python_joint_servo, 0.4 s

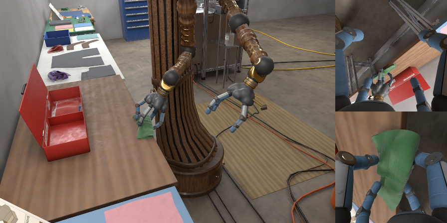R joints 73 -34 7 127 -25 -74 -78, -15 -563 866, -39 -42 -82, 91 -5 -41, 81, tips 0 -50 179, 50 0 179, 0 50 179, -50 0 179. L joints -49 60 -34 25 65 -74 -170, 406 -546 990, -44 -39 -81, 70 -72 -2, 160, tips 0 89 179, 90 0 179, 0 -90 179, -90 0 179. Torso joints 530. Base. Camera 643 -1505 1599, -41 76 -51, 89 46 -3
right.servo_j([1.276, -0.592, 0.118, 2.224, -0.438, -1.287, -1.355])
right.gripper.move(0.081)
right.move_thumb(0.000, -0.050, 0.179)
right.move_index(0.050, 0.000, 0.179)
right.move_middle(0.000, 0.050, 0.179)
right.move_ring(-0.050, 0.000, 0.179)
left.servo_j([-0.859, 1.048, -0.589, 0.445, 1.137, -1.298, -2.968])
left.gripper.move(0.160)
left.move_thumb(0.000, 0.089, 0.179)
left.move_index(0.090, 0.000, 0.179)
left.move_middle(0.000, -0.090, 0.179)
left.move_ring(-0.090, 0.000, 0.179)
torso.move(0.530)
base.move(0.000, 0.000, 0.000)

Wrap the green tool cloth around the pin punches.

right.servo_j([1.268, -0.621, 0.075, 2.206, -0.558, -1.225, -1.265])
right.gripper.move(0.050)
right.move_thumb(0.000, -0.038, 0.176)
right.move_index(0.033, 0.000, 0.174)
right.move_middle(0.000, 0.032, 0.174)
right.move_ring(-0.034, 0.000, 0.175)
left.servo_j([-0.861, 1.050, -0.588, 0.440, 1.138, -1.296, -2.969])
left.gripper.move(0.159)
left.move_thumb(0.000, 0.090, 0.179)
left.move_index(0.090, 0.000, 0.178)
left.move_middle(0.000, -0.089, 0.178)
left.move_ring(-0.090, 0.000, 0.178)
